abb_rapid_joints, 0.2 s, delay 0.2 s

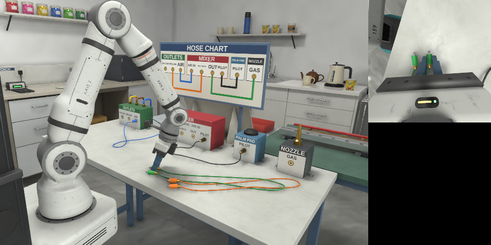R joints 26 17 131 20 48 -149, 381 -94 16, -10 33 -94, 95 30 0, 14. Torso joints 379. Base. Camera -392 -636 450, 85 46 -27, 49 -87 2
MoveAbsJ [26.0,17.4,130.8,19.8,47.7,-149.0], vmax, fine, tool0;
g_MoveTo 13.7;
Set_torso [379.4];
Set_base [0.0,0.0,0.0];

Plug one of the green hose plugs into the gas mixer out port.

MoveAbsJ [25.7,16.0,130.5,19.0,49.0,-147.3], vmax, fine, tool0;
g_MoveTo 0.3;
Set_base [0.1,0.0,0.0];
